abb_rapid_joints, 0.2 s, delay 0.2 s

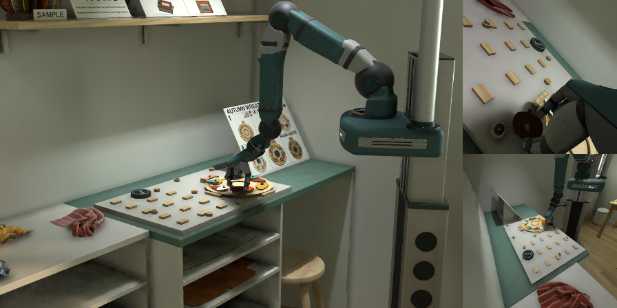R joints 19 52 127 -35 2, 480 -131 64, -2 3 -100, 93 -36 -3, 21, tips 15 21 124, 15 70 125, 6 43 69. Torso joints 767. Base. Camera 251 1897 676, 12 -96 -24, -99 -12 0
MoveAbsJ [19.4,52.2,127.2,-34.7,1.9], vmax, fine, tool0;
g_MoveTo 20.7;
Set_thumb [14.8,21.1,124.3];
Set_index [15.2,70.2,125.0];
Set_middle [6.5,43.3,68.6];
Set_torso [767.2];
Set_base [0.0,0.0,0.0];

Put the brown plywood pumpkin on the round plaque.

MoveAbsJ [33.1,51.1,128.2,-33.0,9.8], vmax, fine, tool0;
g_MoveTo 5.9;
Set_thumb [14.4,25.1,124.2];
Set_index [15.7,66.0,124.8];
Set_middle [6.4,43.4,69.2];
